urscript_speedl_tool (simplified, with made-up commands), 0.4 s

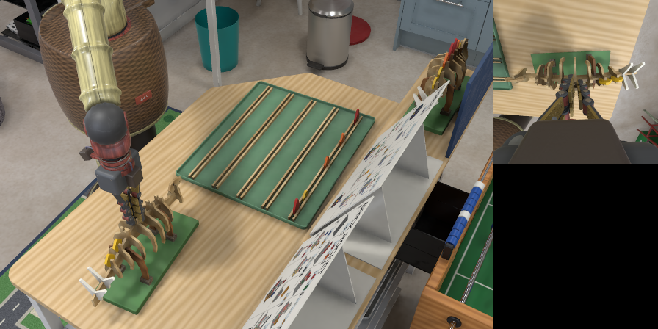R -295 982 827, 0 100 0, -43 0 -90, 5. Base. Camera 1171, -2 71 71, 100 3 0

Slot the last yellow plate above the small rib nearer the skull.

speedl(in_tool([0.000, 0.000, 0.000, 0.00, 0.00, 0.00]), a=5)
rq_move(224)
set_base([0.000, 0.000, 0.000])
